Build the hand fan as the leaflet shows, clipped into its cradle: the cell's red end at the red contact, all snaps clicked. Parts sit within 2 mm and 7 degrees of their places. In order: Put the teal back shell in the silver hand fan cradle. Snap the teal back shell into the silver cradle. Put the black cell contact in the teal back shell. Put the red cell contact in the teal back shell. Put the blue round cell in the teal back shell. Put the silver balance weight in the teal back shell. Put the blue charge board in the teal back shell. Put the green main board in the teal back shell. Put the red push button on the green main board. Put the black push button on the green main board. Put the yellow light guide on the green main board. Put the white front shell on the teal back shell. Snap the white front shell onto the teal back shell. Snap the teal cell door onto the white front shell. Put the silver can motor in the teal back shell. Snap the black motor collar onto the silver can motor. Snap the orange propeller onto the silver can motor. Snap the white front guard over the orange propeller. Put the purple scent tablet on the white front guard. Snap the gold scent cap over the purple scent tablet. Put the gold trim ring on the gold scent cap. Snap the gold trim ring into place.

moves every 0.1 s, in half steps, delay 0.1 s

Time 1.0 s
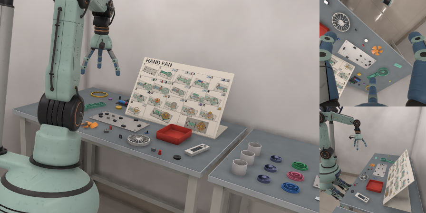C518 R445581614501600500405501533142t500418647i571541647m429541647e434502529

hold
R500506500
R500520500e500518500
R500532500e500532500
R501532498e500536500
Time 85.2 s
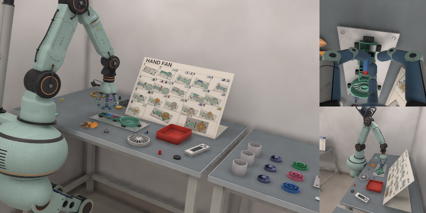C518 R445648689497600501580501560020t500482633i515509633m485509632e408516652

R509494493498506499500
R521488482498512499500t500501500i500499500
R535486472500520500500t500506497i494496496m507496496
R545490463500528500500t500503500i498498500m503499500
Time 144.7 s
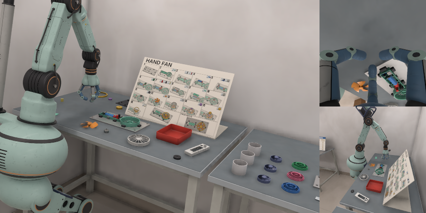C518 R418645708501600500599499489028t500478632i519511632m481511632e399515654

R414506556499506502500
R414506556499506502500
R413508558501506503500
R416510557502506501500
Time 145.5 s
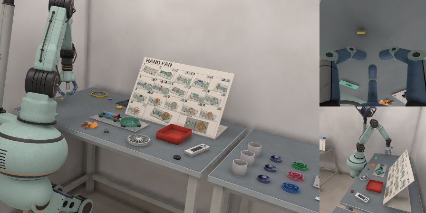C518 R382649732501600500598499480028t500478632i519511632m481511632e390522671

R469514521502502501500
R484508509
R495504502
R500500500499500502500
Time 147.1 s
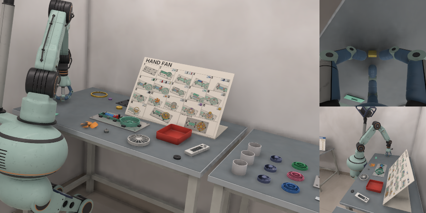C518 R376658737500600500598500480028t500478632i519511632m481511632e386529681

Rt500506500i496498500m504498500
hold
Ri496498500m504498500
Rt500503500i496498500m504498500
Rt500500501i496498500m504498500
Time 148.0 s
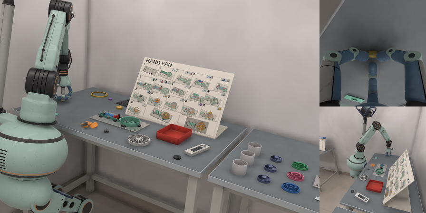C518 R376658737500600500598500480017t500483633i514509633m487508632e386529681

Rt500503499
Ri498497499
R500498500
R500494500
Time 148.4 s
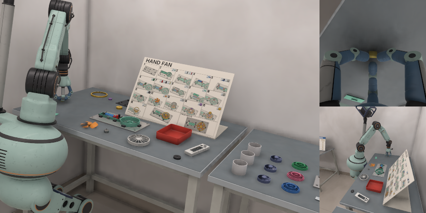C518 R376658737500600500598500480015t500484632i514509633m489507631e386529681

R500488500
R500484500
R500482500
R500480500
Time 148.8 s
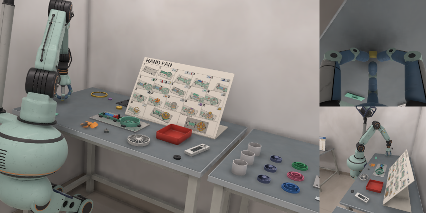C518 R376656736500600500598500480015t500484632i514509633m489507631e387528679

R500484500
R500492500
R500496500
hold
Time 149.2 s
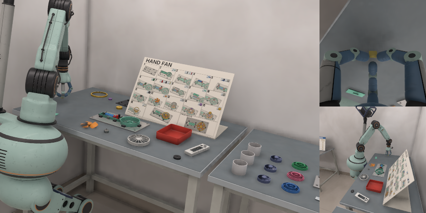C518 R376652736500600500598500480015t500484632i514509633m489507631e387527677

hold
hold
R508484495500498500500
R520468486500496500500
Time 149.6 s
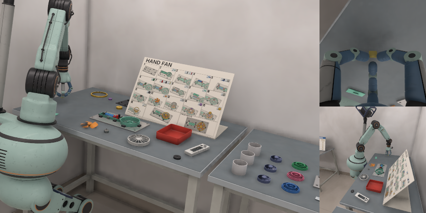C518 R376652736500600500598500480015t500484632i514509633m489507631e387526677

R540462472500490500500
R557466459500484500500
R571472451499482497500
R579476446499482497500
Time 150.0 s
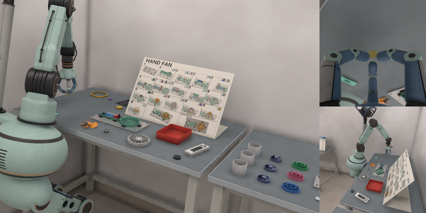C518 R385644730500600500599500489014t500484632i514509633m489507631e390521669

R584480443498480499500
R585486441498480499500
R585490441497480497500
R588492440497480497500
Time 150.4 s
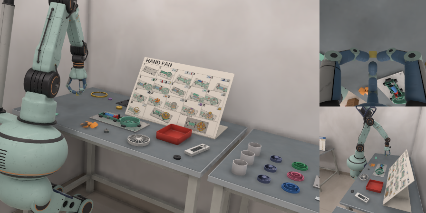C518 R403640717501600500600499503014t500484632i514509633m489507631e395516658

R587494442499480497500
R584498443499482497500
R588500440497482497500
R585500441496482499500
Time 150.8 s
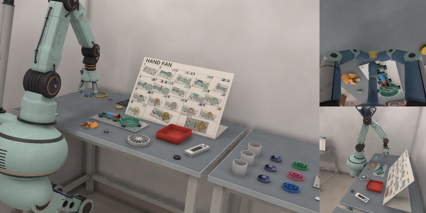C518 R422639704502600500598498517014t500484632i514509633m489507631e397513650

R588502440498480499500
R588506440499480497500
R586510444497480497500
R586512444497480497500
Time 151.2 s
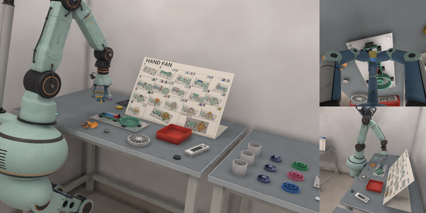C518 R440640691502600499595498532014t500484632i514509633m489507631e400513647

R587516442497480497500
R585520441497480497500
R575526451497482497500
R561532460499484497500
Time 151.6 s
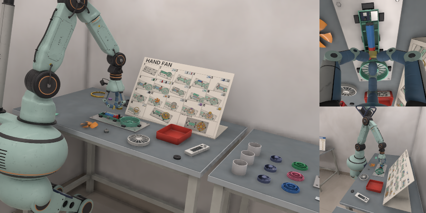C518 R458644679503600498589498545014t500484632i514509633m489507631e407515648

R542532473498490499500
R523528485498496499500
R511518493
hold
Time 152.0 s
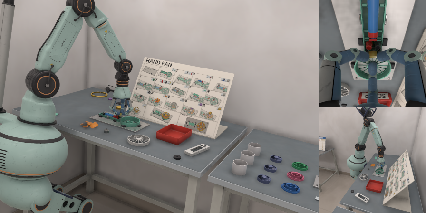C518 R466650673503600497586499551014t500484632i514509633m489507631e415518651

hold
hold
R502502501500500511500
R504504501498502523500
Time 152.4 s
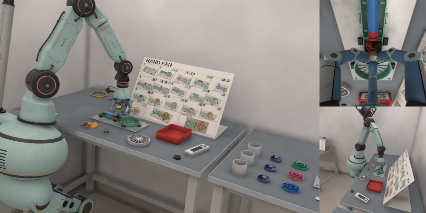C518 R466650673503600497586499551014t500484632i514509633m489507631e416519651

R506504500499502527500
R504504499501502528500
R500504500500502517500
R500506500
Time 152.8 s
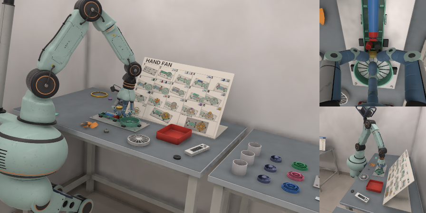C518 R467651673484599497585516549014t500484632i514509633m489507631e423523653

hold
R500504500
R500504500
R500504500
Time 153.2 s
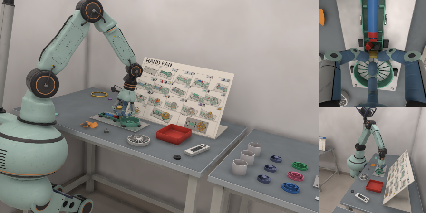C518 R467652673483598497586517549014t500484632i514509633m489507631e425524653

R502502501
R506500502
hold
R502502501
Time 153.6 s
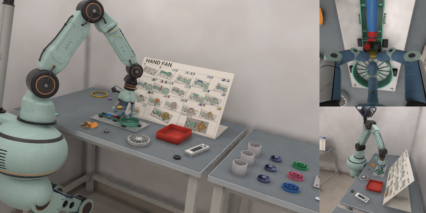C518 R467652673483598497585517549014t500484632i514509633m489507631e425524653

R500502500499500496500
R497502501500500489500
R496502501500500481500
R494500500501500475500
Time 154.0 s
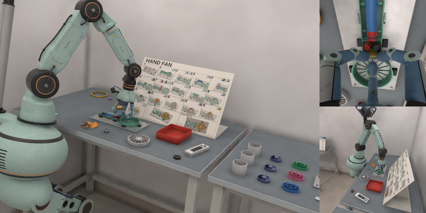C518 R467653673488599497586512549015t500484632i514509633m489507631e424523653

R494500500503500475500
R496500499504500482500
R499500497503500491500
hold
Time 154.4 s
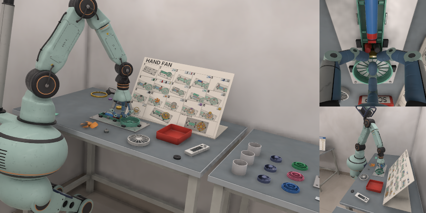C518 R466653673503600499587498549015t500484633i514509633m489507631e418520652

hold
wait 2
Rt500501500i499498499
Ri500499500
Rt500498500i501501500m499501500
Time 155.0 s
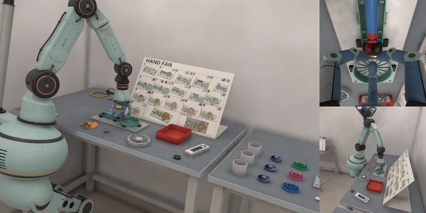C518 R466653673504600499587497549015t500483633i514509633m489507631e417520652

Rt500496500i503502500m497502500
Ri504502500m496502500
Ri503501500m495502501
Rm496502501
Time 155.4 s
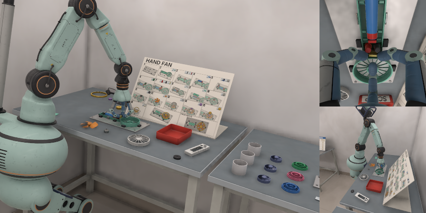C518 R466653673504600499587497549020t500480633i516510633m487508631e417520652

hold
hold
R500496500
R500492500
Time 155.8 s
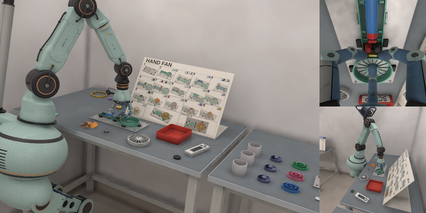C518 R466653673504600499587497549024t500479633i518511633m483510632e417520652

R500486500
R500480500
R500476500
R500476500
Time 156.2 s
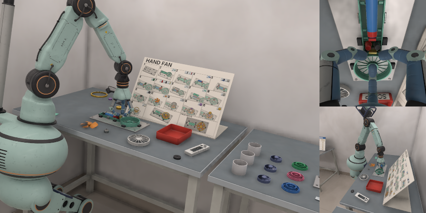C518 R466650673504600499587497550025t500479633i518511633m483510632e416518650

hold
R500496500
hold
hold
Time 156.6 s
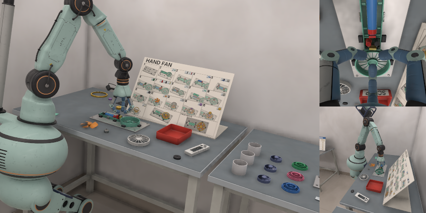C518 R466647673504600499587497549025t500479633i518511633m483510632e414517649

R515494488
R534488476500502500500t500495499i504502499m495503500
R555488460500504500500t500487503i515508506m485509507
R568492448499506502500t500484507i515509508m484509508
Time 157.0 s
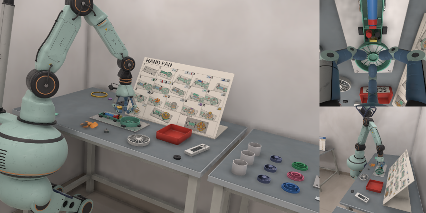C518 R471645670504600499587497549029t500477633i519511633m481511632e414517648

R580496437499506502500t500487507
R586498433500508500500
R586500433500508500500
R586502433500506500500
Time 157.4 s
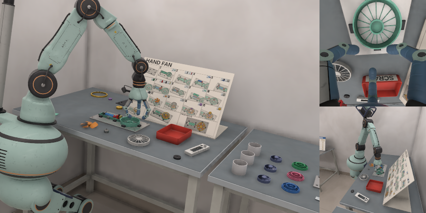C518 R488644656502600499590498544060t500462640i533519641m467519640e424520646

R588502432498506499500
R586502433498506499500
R586504431500506500500
R589506430501506498500t500499501
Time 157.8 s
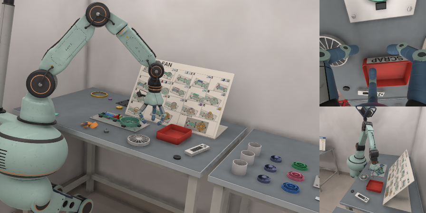C518 R507644641501600499592499540060t500462640i533520641m467519640e436527641

R588506432499506497500
R586506433498506499500
R586506433500508500500
R586508433500508500500
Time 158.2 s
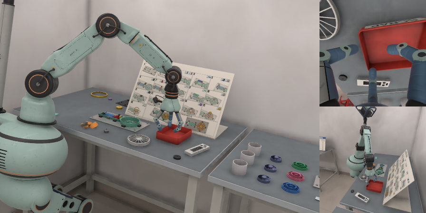C518 R526646626501600499594500535061t500461641i533520641m467519640e450536634

R588510434500506500500
R588512434501506498500
R577514441501506498500
R565514449499506497500
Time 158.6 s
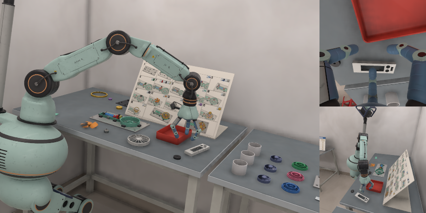C518 R544648612500600500595500530061t500461641i533520641m467519640e463552624

R548516462498504499500
R532514477
R517508489501502498500
R506504496
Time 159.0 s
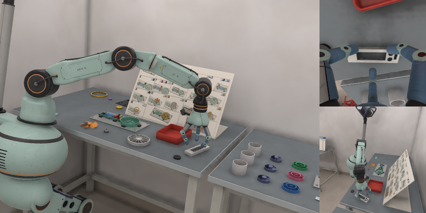C518 R554651605499600499596501528061t500461641i533520641m467519640e470566618

hold
hold
R500510500
R500522500500502500500
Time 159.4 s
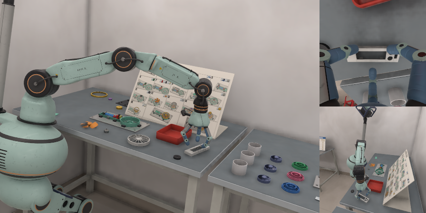C518 R554651604500600500596500527061t500461641i533520641m467519640e470567617

R502526501
R503522499
R501516498
R500512500
